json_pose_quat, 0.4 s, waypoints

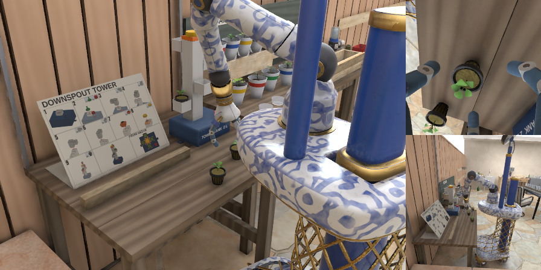R 381 26 74, -9 -18 -98, 99 3 -10, 100, tips 0 -58 147, 50 29 147, -50 29 147. Base. Camera -640 733 710, 78 -44 -45, -49 -87 0
{"arm": {"position": [0.381, 0.026, 0.074], "rotation": [0.030, 0.691, 0.716, -0.099], "gripper": 0.100, "thumb": [0.000, -0.058, 0.147], "index": [0.050, 0.029, 0.147], "middle": [-0.050, 0.029, 0.147]}, "base": [0.000, 0.000, 0.000]}

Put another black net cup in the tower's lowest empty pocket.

{"arm": {"position": [0.381, 0.026, 0.047], "gripper": 0.072, "thumb": [0.000, -0.045, 0.147], "index": [0.036, 0.021, 0.147], "middle": [-0.037, 0.021, 0.147]}}
